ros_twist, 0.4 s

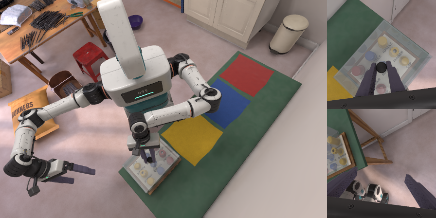R 410 -396 910, 19 35 -92, -6 -93 -37, 128. L 445 -73 905, 34 -9 -94, -25 -97 0, 27. Base. Camera 624 16 1702, -45 6 -89, 32 94 -10

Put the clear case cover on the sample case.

right_twist: {linear: {x: 0.000, y: 0.000, z: 0.000}, angular: {x: 0.00, y: 0.00, z: 0.00}}
right_gripper: {position: 0.128}
left_twist: {linear: {x: -0.001, y: 0.000, z: -0.032}, angular: {x: 0.00, y: 0.00, z: 0.00}}
left_gripper: {position: 0.000}
cmd_vel: {linear: {x: 0.000, y: 0.000}, angular: {z: 0.000}}
